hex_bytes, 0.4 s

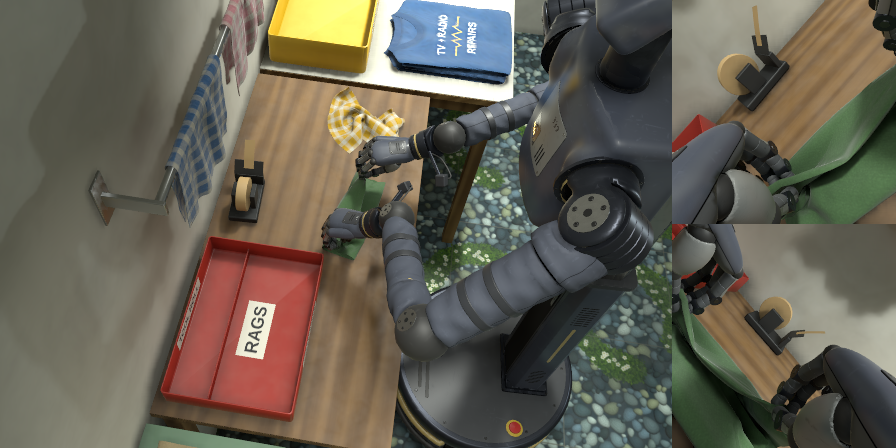R 118 1254 957, -42 90 11, -90 -41 -13, 0, tips 16 48 121, 21 60 125, 4 56 124, -13 53 122, -28 56 110. L 57 1287 796, -9 100 3, 89 9 -45, 0, tips 16 -43 122, 21 -57 124, 4 -59 124, -13 -56 122, -28 -57 109. Base. Camera 2099, 3 84 54, 100 -3 0

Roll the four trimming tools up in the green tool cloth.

8227A17F27AE7E87FFFFF80080080080080080080080080080080080080080080081B85476995E79A878FFF800800800800800800800800800800800800800800800800800800
